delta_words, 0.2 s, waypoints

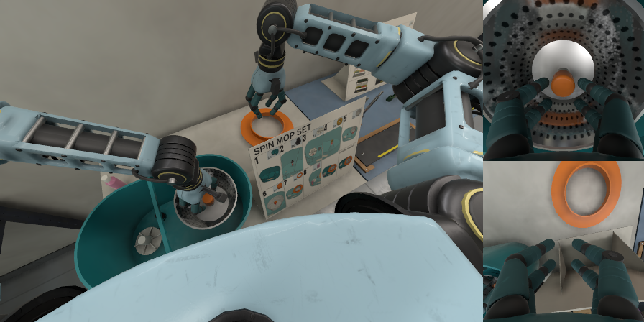R 70 359 377, 2 100 0, 96 -2 29, 24, tips 18 -20 131, 19 20 131, -19 21 131, -19 -21 132. L -115 470 135, 0 100 0, -46 0 -89, 40, tips 18 28 131, 19 -28 131, -19 -26 131, -19 25 131. Base. Camera 611, 0 88 48, 100 0 0

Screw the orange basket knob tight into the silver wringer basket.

R right 0 close 1t500500500i500500500m500500500r500500500 L left 2 up 1 near 11 ccw 34 close 2t500499500i500500500m500499500r500502500 B500500500
